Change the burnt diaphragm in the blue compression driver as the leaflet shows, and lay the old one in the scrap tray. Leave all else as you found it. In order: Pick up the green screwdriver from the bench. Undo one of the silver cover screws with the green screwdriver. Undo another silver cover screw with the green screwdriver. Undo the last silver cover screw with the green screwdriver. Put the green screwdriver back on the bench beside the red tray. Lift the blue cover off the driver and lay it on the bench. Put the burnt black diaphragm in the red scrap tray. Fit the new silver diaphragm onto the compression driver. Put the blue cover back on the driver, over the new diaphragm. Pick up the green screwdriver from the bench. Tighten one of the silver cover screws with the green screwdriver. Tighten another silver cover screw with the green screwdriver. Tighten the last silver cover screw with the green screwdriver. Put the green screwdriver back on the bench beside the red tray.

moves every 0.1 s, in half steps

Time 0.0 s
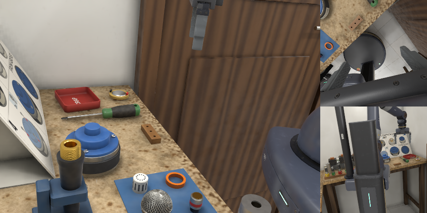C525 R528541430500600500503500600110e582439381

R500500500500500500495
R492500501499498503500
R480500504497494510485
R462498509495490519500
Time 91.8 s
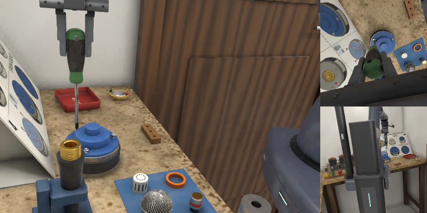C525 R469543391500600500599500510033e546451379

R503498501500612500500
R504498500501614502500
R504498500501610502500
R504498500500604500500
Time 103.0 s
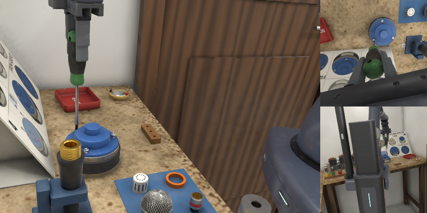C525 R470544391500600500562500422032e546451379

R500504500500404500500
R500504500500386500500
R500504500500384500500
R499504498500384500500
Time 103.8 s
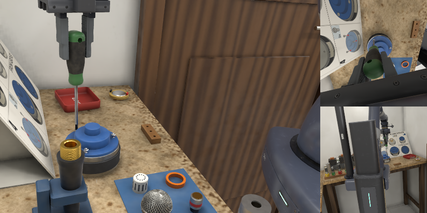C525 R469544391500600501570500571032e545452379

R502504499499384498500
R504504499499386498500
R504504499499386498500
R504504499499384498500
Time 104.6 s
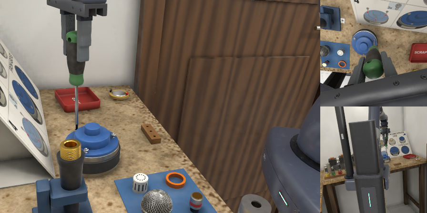C525 R469544390499600500419499559032e546451379

R504504500501388497500
R504504500501384497500
R505504502499384498500
R505504502499386498500
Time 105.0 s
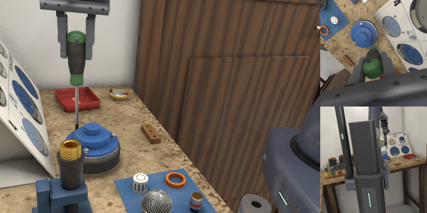C525 R470544390500600500402499478032e546451379

R503504503500392500500
R503504501502432499500
R503504501502474499500
hold
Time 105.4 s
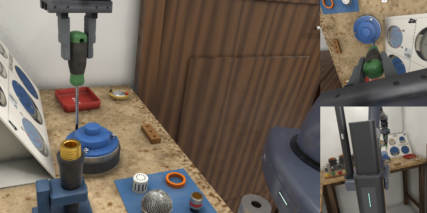C525 R470544390499600500419500441032e546451379

hold
R503482501499498498505
R502462506498504501500
R506452530496536510500
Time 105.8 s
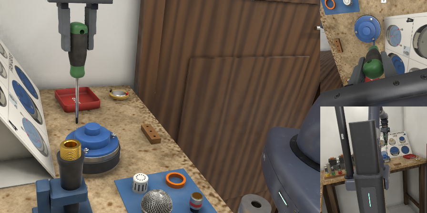C525 R470539391498600499416498445033e548450379

R507458555488570520500
R509476572480590525500
R509494576475594525500
R508506579470594521500
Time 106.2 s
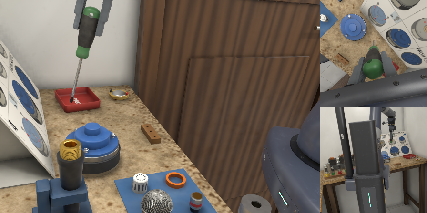C525 R471535407477597491403478511033e557446384

R507514577464594519500
R506526579458594519500
R506538575455588516500
R505568571453582512500
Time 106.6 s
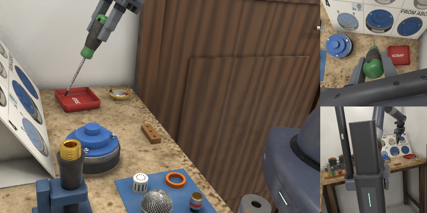C525 R472543424456588483438484577033e559447393

R504592563454572510500
R504592542468546506500
R501576519484520504500
R502556506494508502500
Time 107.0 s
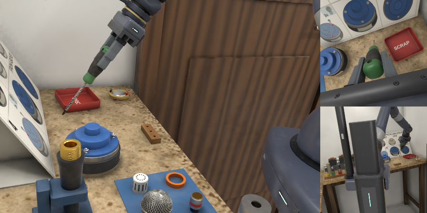C525 R472562432446582480465500594033e552455405

R503532501
R509518501
R517516504
R529528508
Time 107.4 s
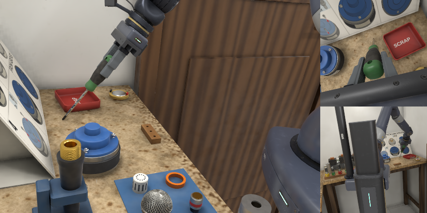C525 R475567433446581480465500594033e551457407

R538540513501500497505
R540546514
R538548513
R535554512
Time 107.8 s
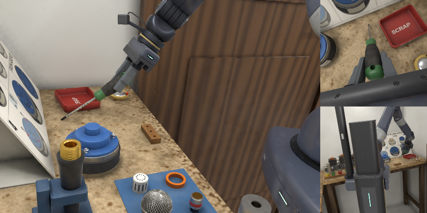C525 R483577436446582480465500594032e550460413

R532558511
R527560509
R522558506
R517548504
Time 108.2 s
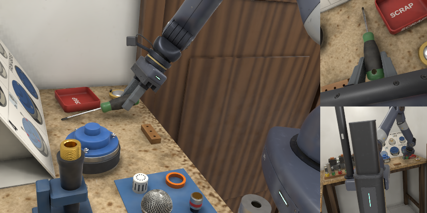C525 R488590438446582480465500594032e548467420

R512538502
R507526501
R503514501
hold
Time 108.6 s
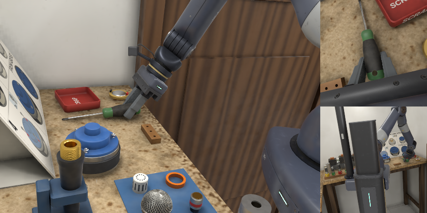C525 R489595438446582480465500594032e546471424

hold
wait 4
R501500497
hold
hold
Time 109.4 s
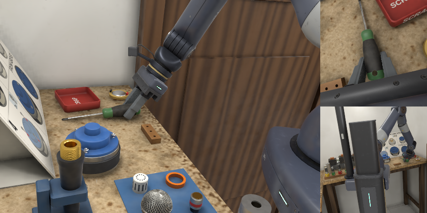C525 R489595438446582480465500594032e546471423

hold
R500498500500500500514
hold
hold
hold
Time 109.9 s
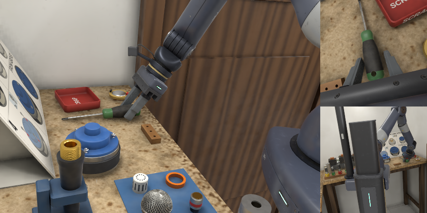C525 R489595438446582480465500594046e546471423

hold
hold
hold
hold
R502488499
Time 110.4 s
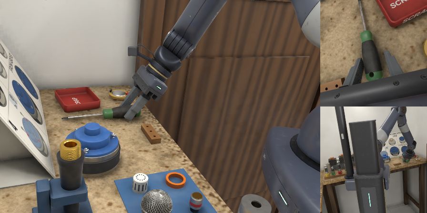C525 R489595438446582480465500594046e546471423

R502474499
R502462499
R499452498
R497430486500504496500
